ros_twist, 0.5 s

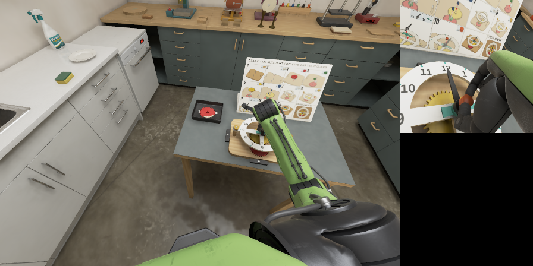R 492 -431 109, 2 -3 -100, 44 -90 3, 5, tips 18 32 107, 18 60 108, 6 45 63, -10 42 56. Base. Camera 122 -21 669, 59 -17 -79, -27 -96 0

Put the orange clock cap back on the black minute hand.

twist: {linear: {x: -0.005, y: -0.008, z: -0.002}, angular: {x: 0.01, y: 0.00, z: -0.05}}
gripper: {position: 0.000}
thumb: {thumb_x: 0.000, thumb_y: 0.000, thumb_z: 0.000}
index: {index_x: 0.000, index_y: 0.000, index_z: 0.000}
middle: {middle_x: 0.000, middle_y: 0.000, middle_z: 0.000}
ring: {ring_x: 0.000, ring_y: 0.000, ring_z: 0.000}
cmd_vel: {linear: {x: 0.000, y: 0.000}, angular: {z: 0.000}}
